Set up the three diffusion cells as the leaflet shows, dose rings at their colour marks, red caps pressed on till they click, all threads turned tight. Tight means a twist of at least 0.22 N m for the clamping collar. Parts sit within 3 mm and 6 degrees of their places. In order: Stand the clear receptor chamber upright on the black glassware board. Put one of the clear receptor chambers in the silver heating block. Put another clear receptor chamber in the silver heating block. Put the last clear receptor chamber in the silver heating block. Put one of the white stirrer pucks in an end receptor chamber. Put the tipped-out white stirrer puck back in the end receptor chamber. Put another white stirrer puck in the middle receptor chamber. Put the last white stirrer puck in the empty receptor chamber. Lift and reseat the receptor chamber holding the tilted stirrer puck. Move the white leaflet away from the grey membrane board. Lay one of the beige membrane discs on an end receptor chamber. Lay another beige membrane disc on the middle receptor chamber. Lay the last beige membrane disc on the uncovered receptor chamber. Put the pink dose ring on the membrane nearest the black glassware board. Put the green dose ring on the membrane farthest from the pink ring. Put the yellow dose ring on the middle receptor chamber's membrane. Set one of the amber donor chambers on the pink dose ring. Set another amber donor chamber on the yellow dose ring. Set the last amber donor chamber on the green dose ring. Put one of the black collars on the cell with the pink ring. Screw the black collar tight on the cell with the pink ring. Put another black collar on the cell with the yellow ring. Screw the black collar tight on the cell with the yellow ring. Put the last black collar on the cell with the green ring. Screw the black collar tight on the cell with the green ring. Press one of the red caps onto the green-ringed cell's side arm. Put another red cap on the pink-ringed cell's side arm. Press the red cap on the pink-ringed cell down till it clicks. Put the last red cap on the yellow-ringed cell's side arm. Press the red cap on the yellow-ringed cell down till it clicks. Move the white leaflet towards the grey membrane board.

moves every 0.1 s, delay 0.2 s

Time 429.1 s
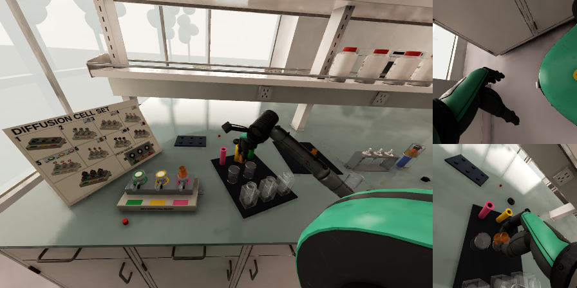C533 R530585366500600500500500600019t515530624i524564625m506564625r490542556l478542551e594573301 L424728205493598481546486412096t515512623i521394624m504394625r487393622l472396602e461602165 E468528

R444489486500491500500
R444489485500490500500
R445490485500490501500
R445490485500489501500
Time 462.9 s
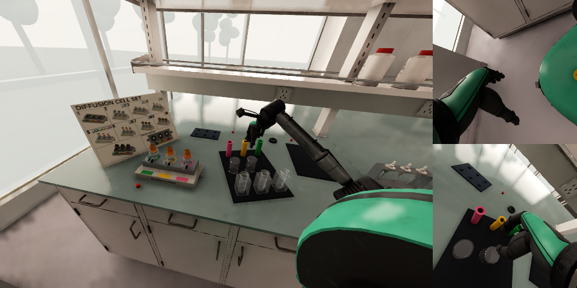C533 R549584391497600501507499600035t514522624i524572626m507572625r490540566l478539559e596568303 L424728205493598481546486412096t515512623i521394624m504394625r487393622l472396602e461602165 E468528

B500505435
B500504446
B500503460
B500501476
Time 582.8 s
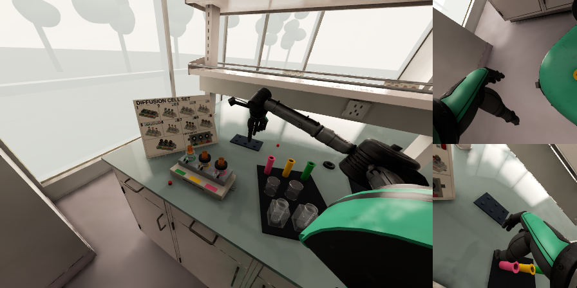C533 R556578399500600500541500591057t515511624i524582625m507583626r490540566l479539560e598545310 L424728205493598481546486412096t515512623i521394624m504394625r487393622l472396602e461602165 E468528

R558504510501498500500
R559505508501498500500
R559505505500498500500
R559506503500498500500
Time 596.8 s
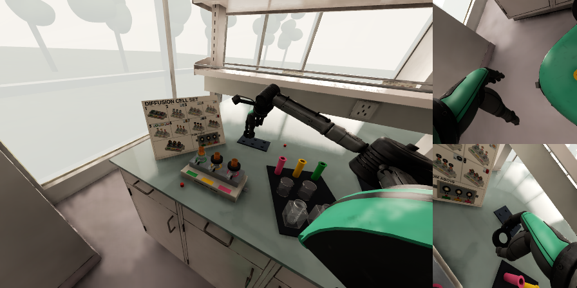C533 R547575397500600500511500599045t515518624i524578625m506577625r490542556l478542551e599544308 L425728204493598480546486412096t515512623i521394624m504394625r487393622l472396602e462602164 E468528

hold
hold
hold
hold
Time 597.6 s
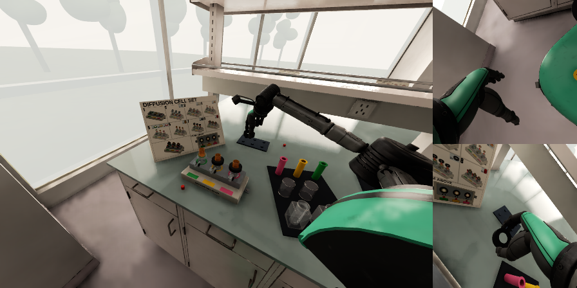C533 R547575397500600500511500599045t515518624i524578625m506577625r490542556l478542551e599545309 L424728204493598481546486412096t515512623i521394624m504394625r487393622l472396602e462602165 E468528

hold
R498500499500499500500
R489503495500495500500
R479506491500490500500t502522495i498488498
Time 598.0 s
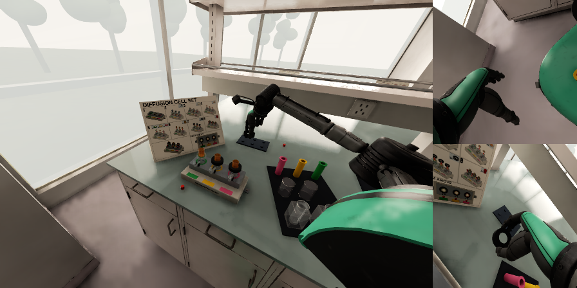C533 R547575397500600500511500599045t515518624i524578625m506577625r490542556l478542551e599544309 L424728204493598481546486412096t515512623i521394624m504394625r487393622l472396602e461602165 E468528

R468510485500485500500
R459512481500482500500
R454512479500480500500
R453510479500480501500
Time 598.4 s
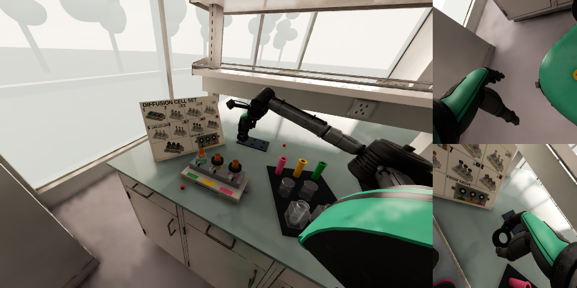C533 R535578392500600500491500600045t515518624i523578625m506577625r490542556l478542551e598546310 L424728205493598481546486412096t515512623i521394624m504394625r487393622l472396602e461602165 E468528

R453506480500480501500
R453502481500480500500
R454498483500480500500
R455496484500480501500
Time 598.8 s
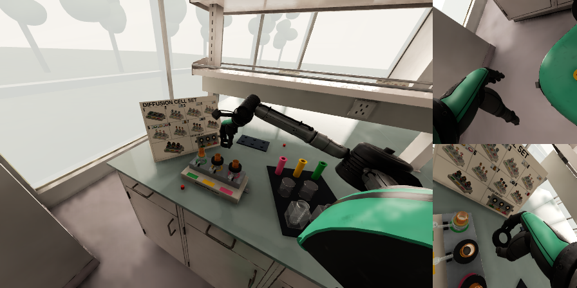C533 R515581384500600500463500593045t515518624i523578625m506577625r490542556l478542551e592551313 L424728205493598481546486412096t515512623i521394624m504394625r487393622l472396602e461602165 E468528

R458494487500480501500e478504512
R463493489500480500500
R473495492500484500500
R482498494500488501500
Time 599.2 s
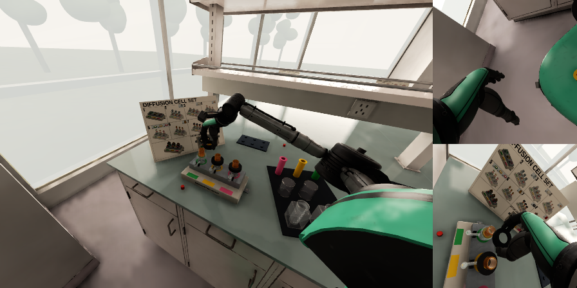C533 R499580379500600500441500581045t515518624i523578625m506577625r490542556l478542551e585553317 L424728204493598481546486412096t515512623i521394624m504394625r487393622l472396602e461602165 E468528

R491499497500493501500
R496499499500496500500
hold
hold
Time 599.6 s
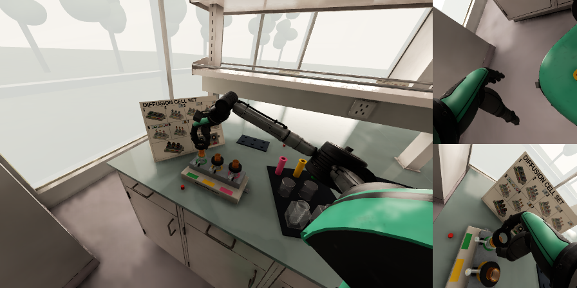C533 R492579377500600500429500570045t515518624i523578625m506577625r490542556l478542551e580554319 L424728204493598481546486412096t515512623i521394624m504394625r487393622l472396602e461602165 E468528

hold
R500500499
hold
hold
hold
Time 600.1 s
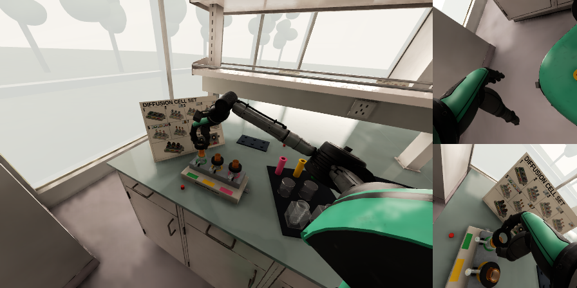C533 R492579377500600500429500570045t515518624i523578625m506577625r490542556l478542551e580554319 L424728204493598481546486412096t515512623i521394624m504394625r487393622l472396602e461602165 E468528

R500501501
R501503501
R501505501
R502505502
R502505502
R501505502
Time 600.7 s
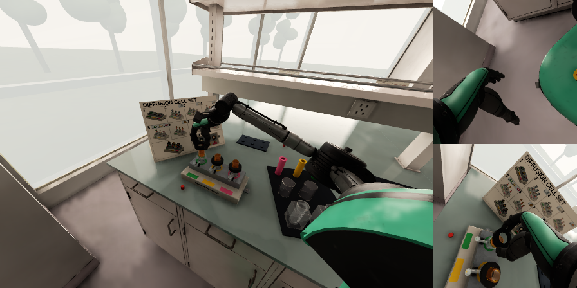C533 R493581377500600500429500570045t515518624i523578625m506577625r490542556l478542551e580555319 L424728204493598481546486412096t515512623i521394624m504394625r487393622l472396602e461602165 E468528

R501505501
R501506501
R501506500500500501500
R500505500
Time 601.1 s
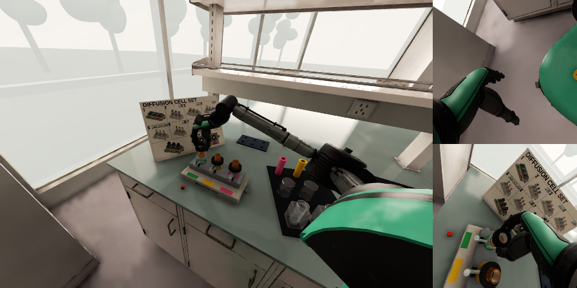C533 R493583378500600500429500570045t515518624i523578625m506577625r490542556l478542551e580555319 L424728204493598481546486412096t515512623i521394624m504394625r487393622l472396602e461602165 E468528

R500505500
R500506500
R500506500
R500505500
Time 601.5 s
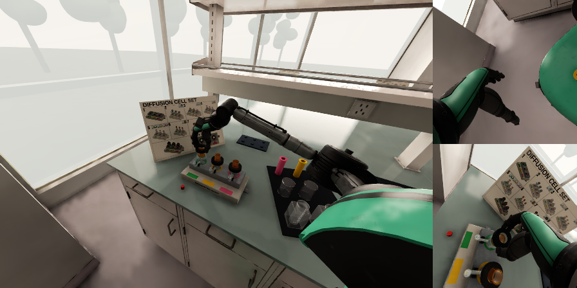C533 R493585378499600500429500570045t515518624i523578625m506577625r490542556l478542551e581556318 L424728204493598481546486412096t515512623i521394624m504394625r487393622l472396602e461602165 E468528

R500505500
R500506500
R500506500
R500506500
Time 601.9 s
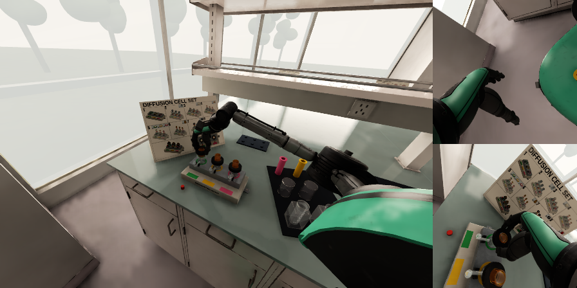C533 R493588378499600500429500570045t515518624i523578625m506577625r490542556l478542551e581557318 L424728204493598481546486412096t515512623i521394624m504394625r487393622l472396602e461602165 E468528

R500506500
R500506499
R500505499
R500503500
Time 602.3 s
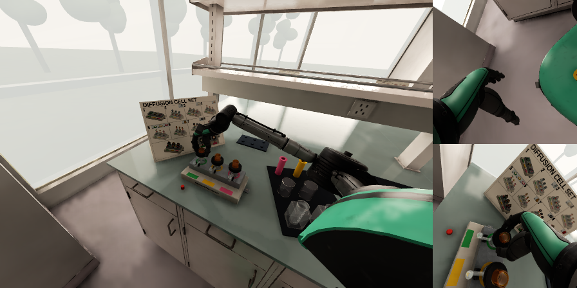C533 R493590378499600500429500570045t515518624i523578625m506577625r490542556l478542551e581557317 L424728204493598481546486412096t515512623i521394624m504394625r487393622l472396602e461602165 E468528

R500503500
R500500500
hold
hold
hold
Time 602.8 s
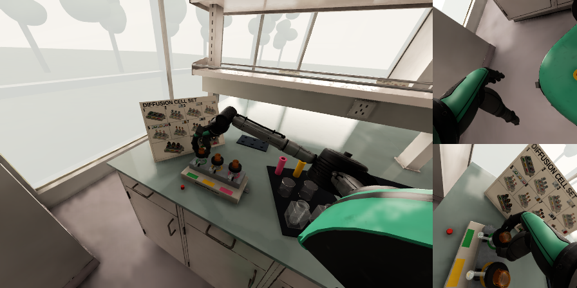C533 R493591378499600500429500570045t515518624i523578625m506577625r490542556l478542551e582558317 L424728204493598481546486412096t515512623i521394624m504394625r487393622l472396602e461602165 E468528

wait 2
R500500500499523499500t501524494i499487498m500489498r500501500
R500501500499546499500t501526494i499486498m500488498
R500501501500558499500t502526493
R500501501500559499500
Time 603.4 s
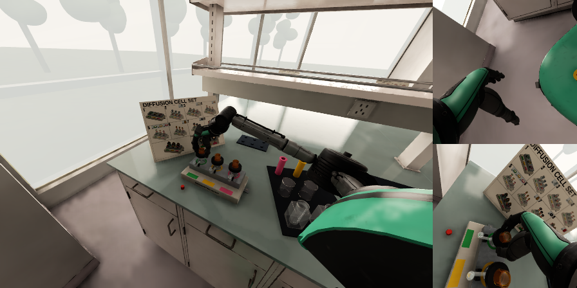C533 R493591378500600499437501577045t514518624i524578625m507578625r490543556l478542551e581558317 L424728204493598481546486412096t515512623i521394624m504394625r487393622l472396602e461602165 E468528

R500501501500559499500t503524494
R501500501500556499500
R501500501500537499500t503522495i498487498m499489497
hold
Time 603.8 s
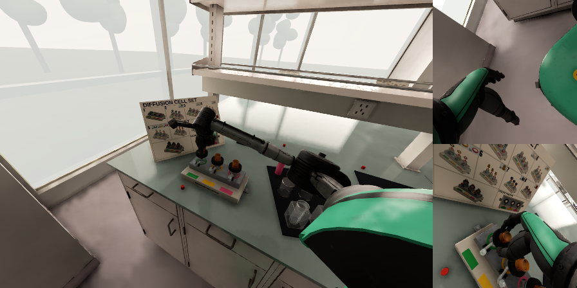C533 R493591378499600499523501597044t513518624i524577625m507578626r490543556l478542551e562563322 L424728205493598481546486412096t515512623i521394624m504394625r487393622l472396602e461602165 E468528

R501500500t503521496i499489498m499490498
Rm500491498
Rt503521496
hold
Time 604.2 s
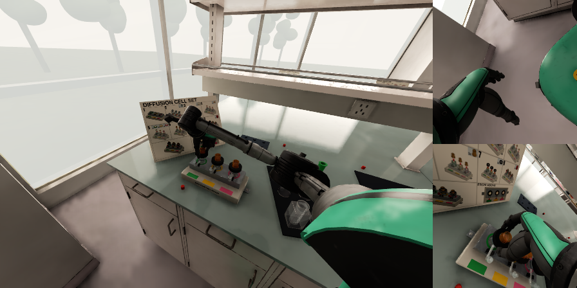C533 R493591378499600499544501590045t514518624i524577625m506577626r490543556l478542551e559563322 L424728205493598481546486412096t515512623i521394624m504394625r487393622l472396602e461602165 E468528

Rt502516497i499492499m500493498
Rt501506500i500497500m500498500
R500501500500495500500t500499500i500501500m500501500e506496501
R500501500500476500500t500499500i500501500m500501500
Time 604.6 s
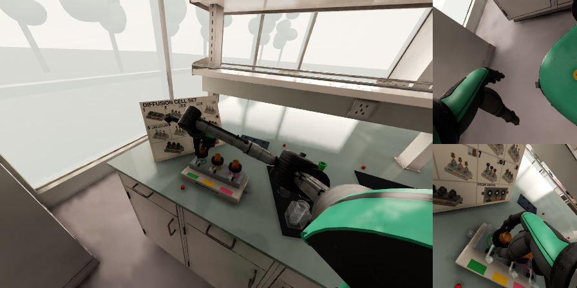C533 R494591378499600499544501590045t514517624i524577625m507577626r490543556l478542551e559563322 L424728205493598481546486412096t515512623i521394624m504394625r487393622l472396602e461602165 E468528

R500501500500456500500t500499500i500502500m500502500
R501500499500445501500t500498500i500502500m500503500
R500499499501443501500t499497500i500504500m500504500
R500499499501442501500i500503500m500502500
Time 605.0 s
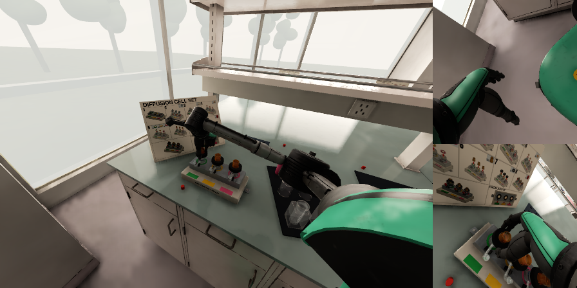C533 R493591378500600499504501600050t514515624i524579625m507579626r490543556l478542551e572561320 L424728204493598481546486412096t515512623i521394624m504394625r487393622l472396602e461602165 E468528

R499499499500442502500t500498500i500501500r500499502l500499502
R500498500500444502500i500499500r500498504l501498503
R500498500501445502500t501500500r500499502l500499502
R500498500501444502500r500498503l501498503
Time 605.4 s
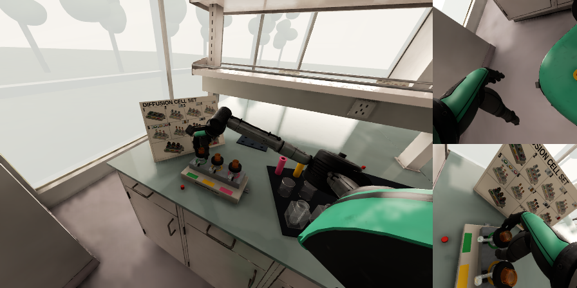C533 R493592378501600499437502578055t514512624i524582625m507582626r490543557l478541552e580559318 L424728205493598481546486412096t515512623i521394624m504394625r487393622l472396602e461602165 E468528

R500499500500444502500r500498503
R499499500500443501500l501499502
R499499500500443501500r500500502l500500502
R500499500500443500500r500500502
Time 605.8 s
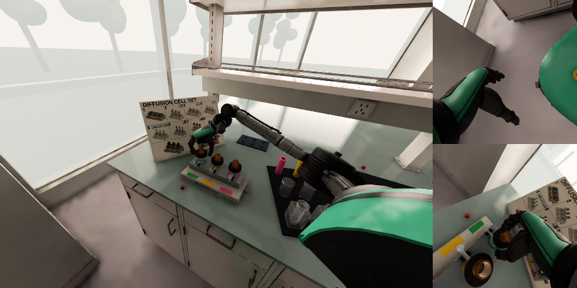C533 R493591378500600500401500510055t514512624i524581625m507582626r490540561l479539556e574559320 L424728204493598481546486412096t515512623i521394624m504394625r487393622l472396602e461602165 E468528

R500500500500446500500i499500500r500500502l500500502
R500498499500463500500r500500502
R500498498500484499500m500499499l501500502
R502499499501496499500r500501502
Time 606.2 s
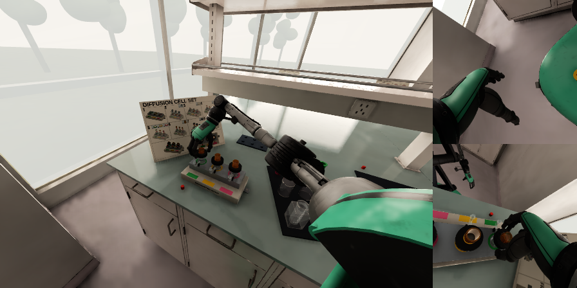C533 R493591377499600499428498430055t514512624i524581625m507582626r490540564l478539558e547551326 L424728204493598481546486412096t515512623i521394624m504394625r487393622l472396602e461602165 E468528

R501500500
hold
Rt501502500i500498500m500499500
R498499501500501499500t501505500i500495500m500495500
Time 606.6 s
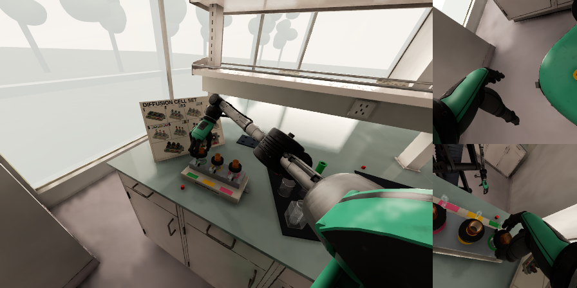C533 R494591377499600500434499425054t514512624i523581625m506581625r490540566l479539560e546550326 L424728205493598481546486412096t515512623i521394624m504394625r487393622l472396602e461602165 E468528

R498498502500503499500
R498499502500518499500t500505500i500495500m500496500e521507499
R499500501500537499500t500503500i500499500m500499500
R500500500500549500500t501514498i499494499m500494499r500500498l500501498
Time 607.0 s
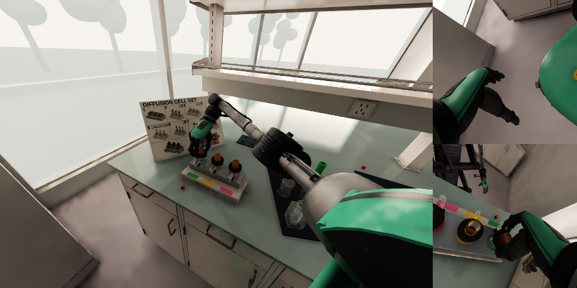C533 R493591378500600500432500426048t515514624i523578626m506578625r490541566l479539560e545550326 L424728204493598481546486412096t515512623i521394624m504394625r487393622l472396602e461602165 E468528

R501500500500555501500t502524495i499489498m499489497r500500497l500500497
R500500500500557501500t502527494i499487498m499487497r500500497l501500497e556509484
R499500500500557501500t502528493i499485497m499485496r500500497l501500497
R499500500500556501500m500485496r500500497
